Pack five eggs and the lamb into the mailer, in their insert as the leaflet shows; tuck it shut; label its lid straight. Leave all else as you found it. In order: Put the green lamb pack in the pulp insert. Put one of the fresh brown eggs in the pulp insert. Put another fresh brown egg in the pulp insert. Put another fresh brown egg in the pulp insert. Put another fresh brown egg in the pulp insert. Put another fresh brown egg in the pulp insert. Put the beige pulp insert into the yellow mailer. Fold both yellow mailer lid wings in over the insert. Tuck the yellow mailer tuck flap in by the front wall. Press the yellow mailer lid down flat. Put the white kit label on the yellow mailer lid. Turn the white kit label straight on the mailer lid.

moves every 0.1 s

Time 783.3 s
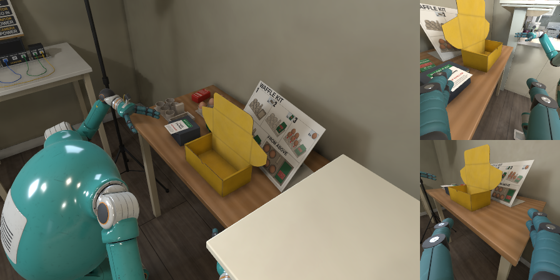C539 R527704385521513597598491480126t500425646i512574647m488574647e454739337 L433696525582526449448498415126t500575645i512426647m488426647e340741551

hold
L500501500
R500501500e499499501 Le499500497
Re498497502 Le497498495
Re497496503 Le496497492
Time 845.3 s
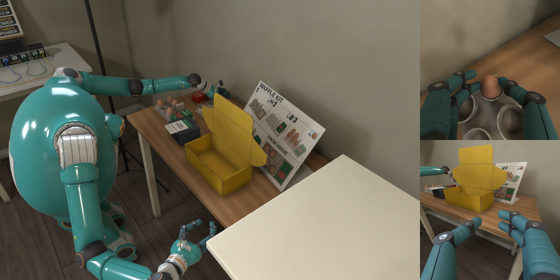C539 R500704394546513588589491455028t500477645i512522647m488522647e412720379 L529717604577562516504521402033t500523646i512469647m488477648e410686583

hold
L500488500
L499476500
L493467500
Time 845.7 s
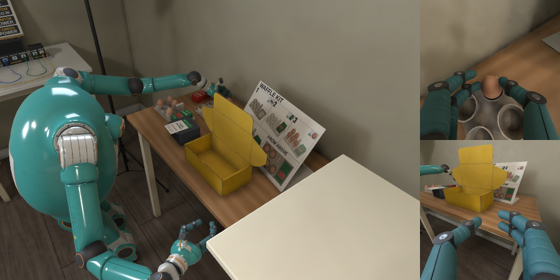C539 R500704394546513588589491455028t500477645i512522647m488522647e412720379 L529712604577562516504521402033t500524646i512469647m488478647e410684584

L485469499500501500500e487500514
L471473497500502500500e476508519
L459476496500503500500
L452478496500503500500
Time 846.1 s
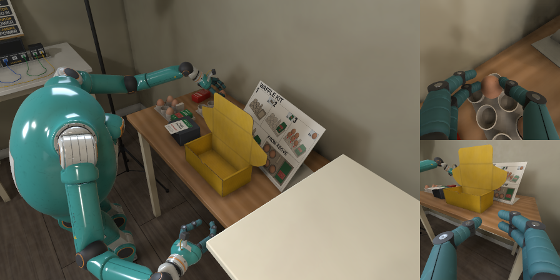C539 R500704394546513588589491455028t500477645i512522647m488522647e412720379 L517700603578561515501521402033t500524646i512469647m488478647e400686593

L449482495500503500500
L449485495499503500500
L448488495499504501500e458506518
L448492495500504501500
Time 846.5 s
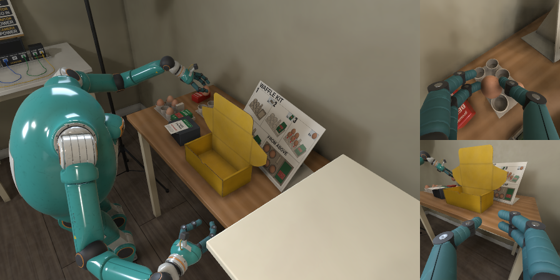C539 R500704394546513588589491455028t500477645i512522647m488522647e412720379 L495693601578561511497521402033t500524646i512469647m488479647e381689602

L447495495500504500500
L446499495499503500500
L446503494499503501500e449503508
L447506494499504501500e447503504
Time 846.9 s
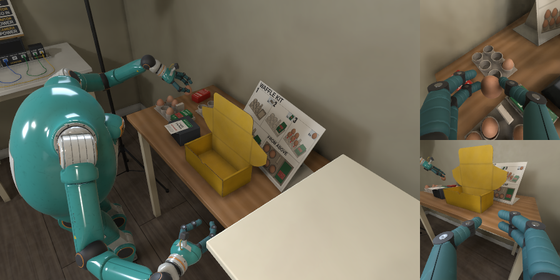C539 R500704394546513588589491455028t500477645i512522647m488522647e412720379 L472692598579561508493521403033t500524646i512469647m488479647e360690607

L448509495500504500500e444501501
L450513496500503500500e443500497
L453515495499503501500e446500493
L461513496
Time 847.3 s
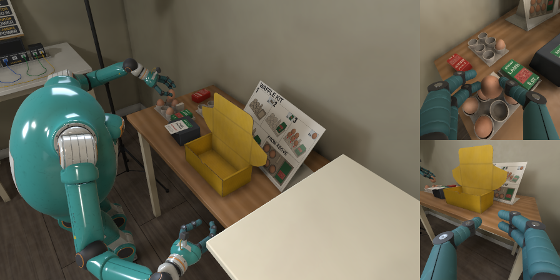C539 R500704394546513588589491455028t500477645i512522647m488522647e412720379 L450697596579562504488521403033t500524646i512469647m488479647e336691606

L472511497500502500500
L486506499
L496502500
L500500500
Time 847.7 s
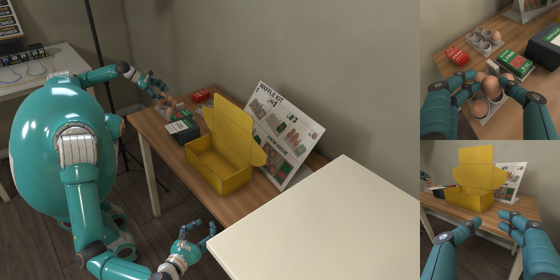C539 R500704394546513588589491455028t500477645i512522647m488522647e412720379 L443700596579562503486521403033t500524646i512469647m488479647e327691603

hold
L500501500
L500510500
L500520500
L500522500
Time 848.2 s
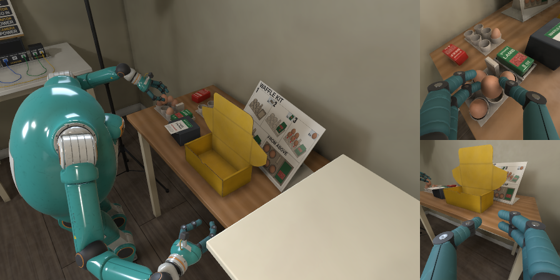C539 R500704394546513588589491455028t500477645i512522647m488522647e412720379 L443705596579562502486521403033t500524646i512469647m488479647e326693602

L500519500
L500518500
L500518500
L500517500
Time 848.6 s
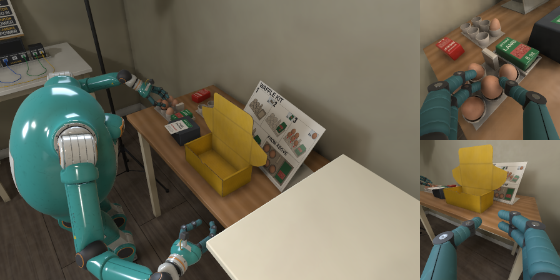C539 R500704394546513588589491455028t500477645i512522647m488522647e412720379 L443713596579562503486521403033t500524646i512469647m488479647e324697599

L500515500
L500509500
hold
hold
Lt500499500m500501500
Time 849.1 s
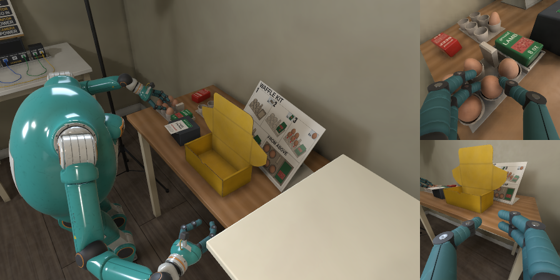C539 R500704394546513588589491455028t500477645i512522647m488522647e412720379 L443717596579562503487521403033t500524646i512469647m488479647e324698598

Lm500501500
Lt500501500i500499500m500499500
L500500500t500502500i500497500m500499500
Lt500503500i500496500m500497500
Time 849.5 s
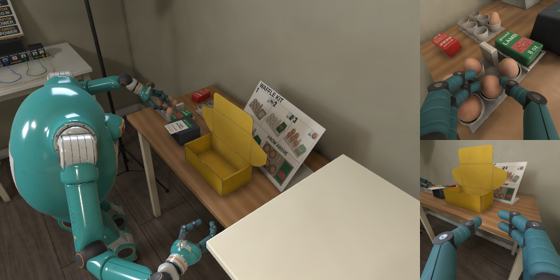C539 R500704394546513588589491455028t500477645i512522647m488522647e412720379 L443717596579562503487521403036t500525646i512468647m488477647e324698598

Lt500504500i500495500m500496500
Lt500506499i500498500m500494499
Lt500504499i500501500
Li500504500
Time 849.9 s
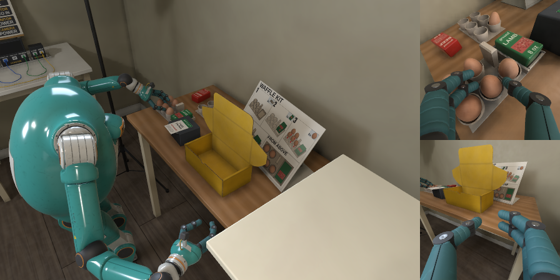C539 R500704394546513588589491455028t500477645i512522647m488522647e412720379 L443717596579562503487521403045t500531646i512465647m488472647e324698598

Li500505500
L500499500
L500492500i500503500
L500484500
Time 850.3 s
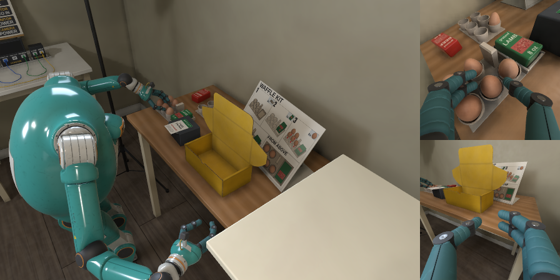C539 R500704394546513588589491455028t500477645i512522647m488522647e412720379 L443716596579562503487521403045t500531646i512469647m488470646e324698598

L500480500
L500480501
L500487500e503497503
L500495500
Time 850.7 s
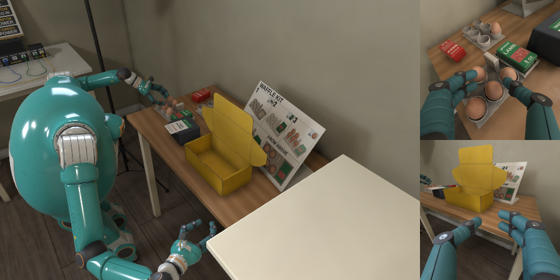C539 R500704394546513588589491455028t500477645i512522647m488522647e412720379 L443708596579562503487521403044t500531646i512470647m488470646e325694601

hold
hold
R500496513499501501500 L500487500t500495500i500506500m500505500
R501493527498502502500 L500474500
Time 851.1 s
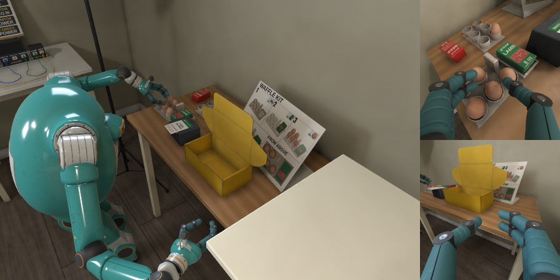C539 R500704396546514587589491454028t500477645i512522647m488522647e412721379 L443706596579562503487521403043t500531646i512471647m488471646e326694601

R502489539498503503500 L500470501t500495500i500506500
R503487546497503504500 L500475500t500495500i500506500m500504500
R504485550497503504500 L500484500t500495500i500504500m500504500
R505484551497503503500e507506511 Lt500493498i500506498m500505499
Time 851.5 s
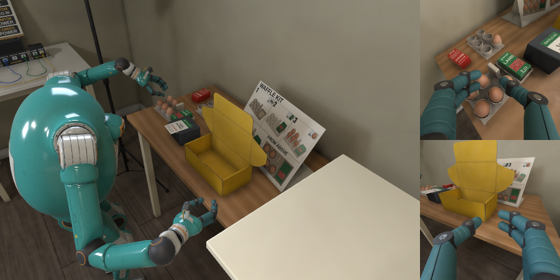C539 R502698415549520585587494451028t500477645i512522647m488522647e410723384 L443696596579562503486521403030t500524646i512478647m488476646e328688605

R506483551497504503500e512505511 Lt500498500i500501500m500502500
R506484550497504504500e516503509 L501500500m500501500
R506484550497503504500e521500508
R506484550497503504500e526499509
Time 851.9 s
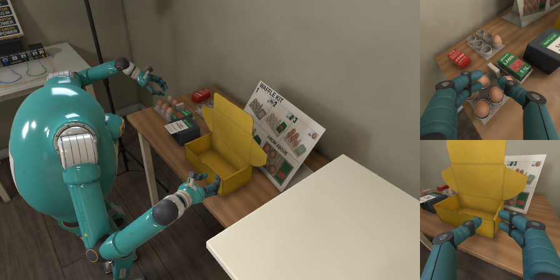C539 R505692436552527581584496446028t500477645i512522647m488522647e417725388 L443695596579562503486521403026t500522645i512479647m488479646e328688605

R505484551496503504500e531498511
R504486551496503504500e534498514
R502485551497504503500e538496518
R501486551497504504500e539495522
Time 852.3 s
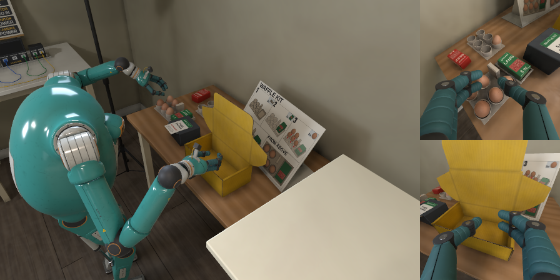C539 R507685458555534576582497442028t500477645i512522647m488522647e432723394 L443696596579562503486521403026t500522645i512479647m488479646e328688605

R498487552496504504500e541492528
R495488551496504504500e540490533
R492492550496504505500
R489493548496503505500
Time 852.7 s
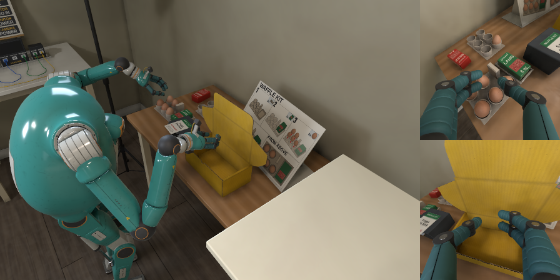C539 R505681481557542570578499438028t500477645i512522647m488522647e449720407 L443696596579562503486521403026t500522645i512479647m488479646e328688605

R488495538497503503500
R490497528498502502500
R494499515499501502500
hold
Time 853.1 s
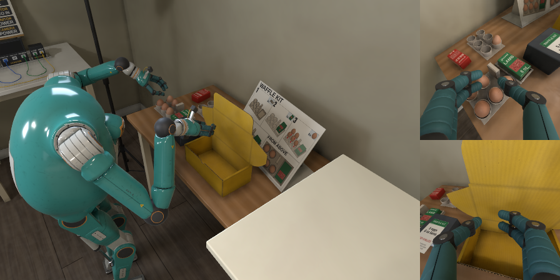C539 R501679493558547567576500435028t500477645i512522647m488522647e457717418 L443695596579562503486521403026t500522645i512479647m488479646e328688605

hold
hold
B499500503
B495500514
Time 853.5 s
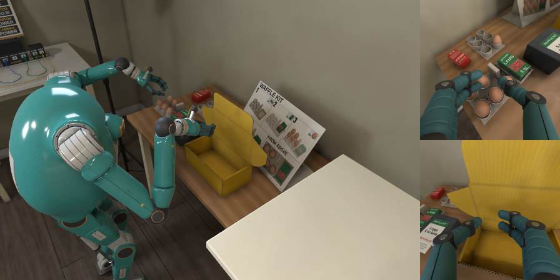C539 R501680493557547567576500435028t500477645i512522647m488522647e457717419 L442696596579562503487521403026t500522645i512479647m488479646e328688605

B491501528
B486501543
B482501555
B478501564
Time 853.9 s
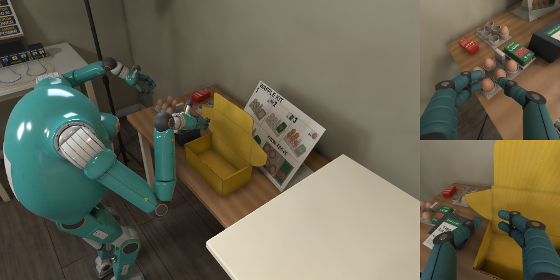C539 R493680506549547573583500445028t500477645i512522647m488522647e458717427 L423696601578562512498521402026t500522645i512479647m488479646e308688597

B477500570
B476500573
B476500572
B478501568
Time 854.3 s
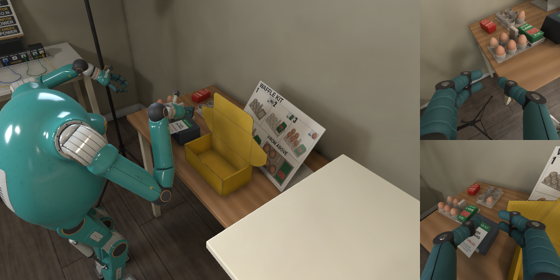C539 R475680526532547582593500463028t500477645i512522647m488522647e458717441 L387695604574562528519521404026t500522645i512479647m488479646e275688575

B481501560
B484501550
B487500538
B492500524
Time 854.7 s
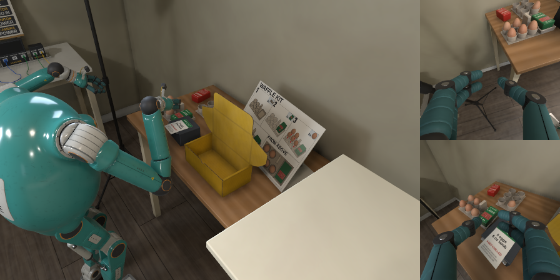C539 R460679539519547586598500478028t500477645i512522647m488522647e456717452 L360695602568561539534521408026t500522645i512479647m488479646e255688556

hold
hold
R501502503 B500500500
R500505510498504501500
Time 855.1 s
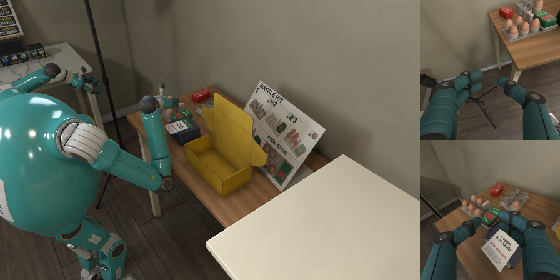C539 R458680540518547586598500480028t500477645i512522647m488522647e456717453 L358696601568562540535521409026t500522645i512479647m488479646e253688554

R499509519496508502500
R499514531495512504500
R500518538494515505500
R500519541493516505500
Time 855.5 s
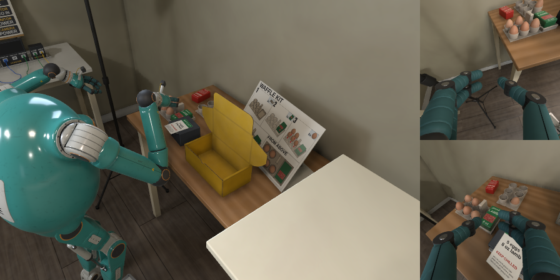C539 R458686552528554579593503464028t500477645i512522647m488522647e452715465 L357696601567562541535521409026t500522645i512479647m488479646e253688554

R500519541492516504500
R500520541492516504500
R500520541493516505500e485485536
R500520541493516505500e484482536
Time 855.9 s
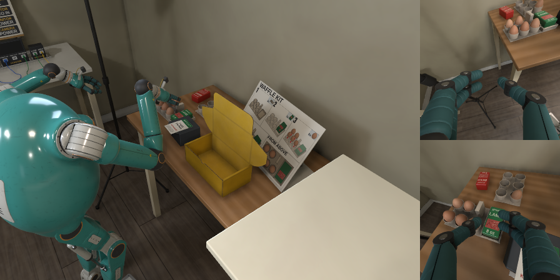C539 R459695569542565563582504443028t500477645i512522647m488522647e445710481 L357695601567562541535521409026t500522645i512479647m488479646e253688554

R500519541493516505500e482479537
R500520541493516505500e480476537
R500519539494515504500e480474535
R500515532495512503500
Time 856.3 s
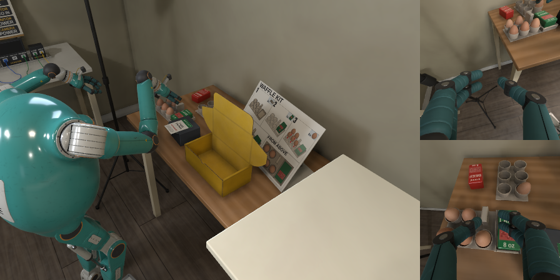C539 R459703586550574545566501425028t500477645i512522647m488522647e437700497 L357696601567562541535521409026t500522645i512479647m488479646e253688554

R500511523496509503500
R500506512
R500502504
hold
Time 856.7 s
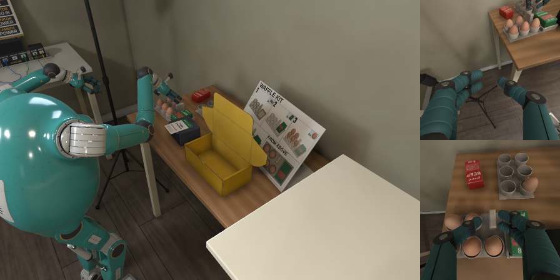C539 R459706592552577538559500420028t500477645i512522647m488522647e433694503 L357695601567562541535521409026t500522645i512479647m488479646e253688554

hold
R504510502
R507519503
R506522502
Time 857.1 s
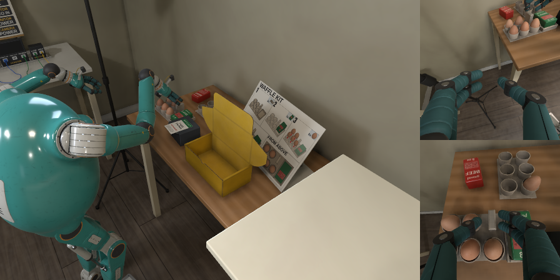C539 R461710593551577538560500420028t500477645i512522647m488522647e434695502 L357696601568562541535521409026t500522645i512479647m488479646e253688554

R502520501
R500518500
R500516500
R500510500500501500500
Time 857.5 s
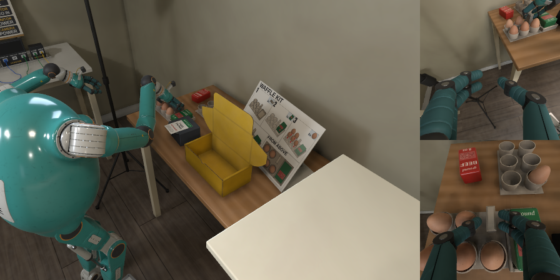C539 R461718593552577538560500420028t500477645i512522647m488522647e433698500 L357695601568562541535521409026t500522645i512479647m488479646e253688554

hold
hold
Rt500504500i500495500m500496500
Rt500505500m500495500
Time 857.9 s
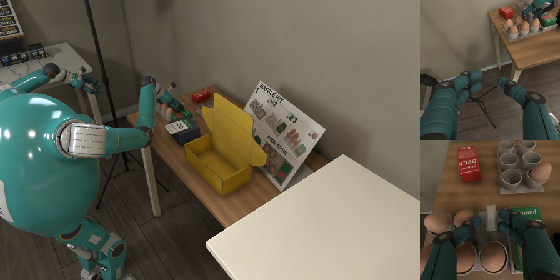C539 R461719593552577538559500419027t500477645i512522647m488522647e432698500 L357696601568562541535521409026t500522645i512479647m488479646e253688554

Rt500505500i500495500m500495500
Rt500505500i500494500m500495500
Rt500505500i500494500m500499500
Rt500505500i500499500m500501500
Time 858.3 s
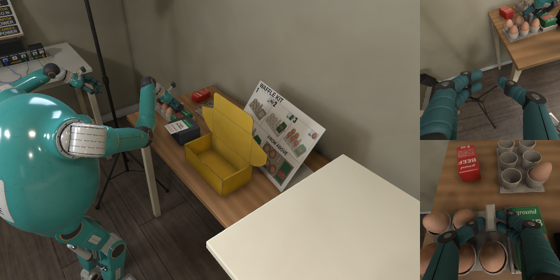C539 R461719593552577538559500419016t500484645i512516647m488517647e432698500 L357695601568562541535521409026t500522645i512479647m488479646e253688554

Rt500505500m500501500
Rt500501500i500497499m500499500
Rt500510495i500487495m500489496
Rt500520489i500478491m500480492
Rt500528483i500473487m500475488
Rt500527484i500475488m500477490
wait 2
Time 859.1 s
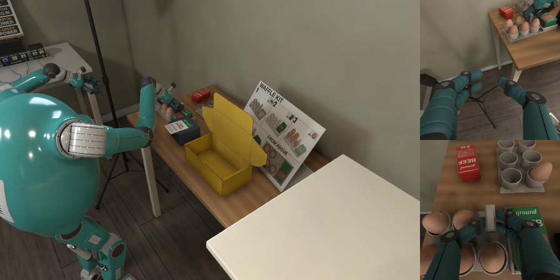C539 R461719593552577538559500419010t500488645i512514647m488515646e432698500 L357695601568562541535521409026t500522645i512479647m488479646e253688554

hold
hold
hold
R499499501
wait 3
Re508497498
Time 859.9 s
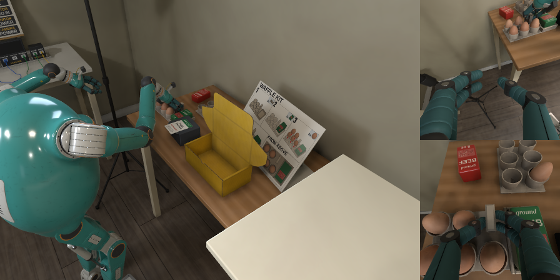C539 R461719593552577538559500419010t500488645i512514647m488515646e432698501 L357695601568562541535521409026t500522645i512479647m488479646e253688554

Re518492498
Re523488497
R499499500e524486498
Re522484498
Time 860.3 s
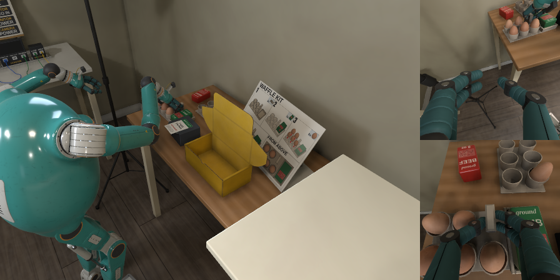C539 R461719593552576538559500419010t500488645i512514647m488515646e441694500 L357695601568562541535521409026t500522645i512479647m488479646e253688554

Re521482498
R500499499500499501500e520480499
Re518480499
Re516478501
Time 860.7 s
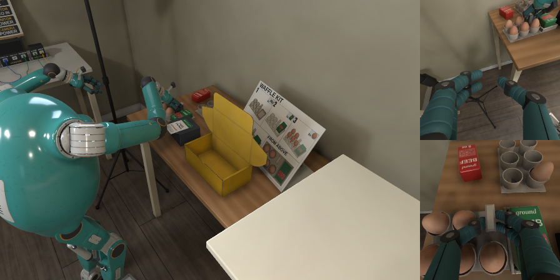C539 R461719593552577538559500420010t500488645i512514647m488515646e449686499 L357695601568562541535521409026t500522645i512479647m488479646e253688554

Re513481501
hold
hold
hold
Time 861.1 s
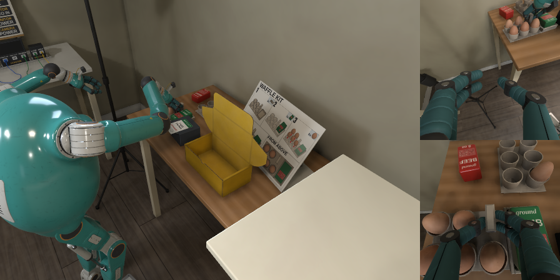C539 R461719593552577538559500419010t500488645i512514647m488515646e452681500 L357696601568562541535521409026t500522645i512479647m488479646e253688554

R499487500e499500501
R499475499e499497503
R499467499
R497463498500499500500
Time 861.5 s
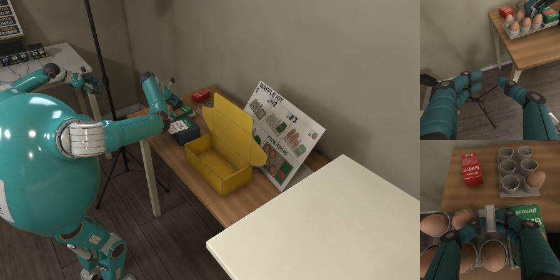C539 R461711593551577538559500420010t500488645i512514646m488515647e452679500 L357695601568562541535521409026t500522645i512479647m488479646e253688554

R494460494500495500500
R490457491500491500500
R489457487500489500500e515484494
R489458483500489500500e516484492
